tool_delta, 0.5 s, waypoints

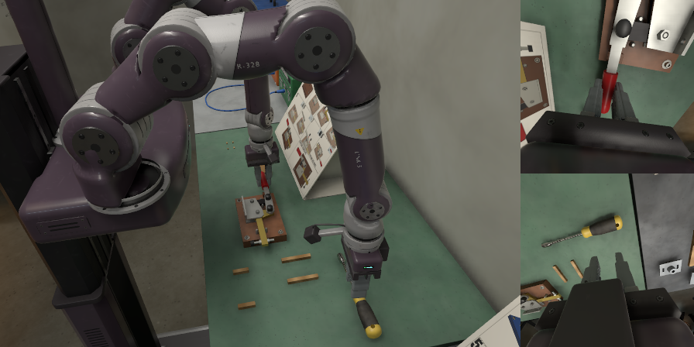R 154 624 468, 1 100 0, 5 0 -100, 29. L -29 713 929, 0 100 -2, -99 0 -17, 20. Base. Camera 758, -3 59 80, 100 6 0

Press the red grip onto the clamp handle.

R500498500 L512500500500501500491 B500500500
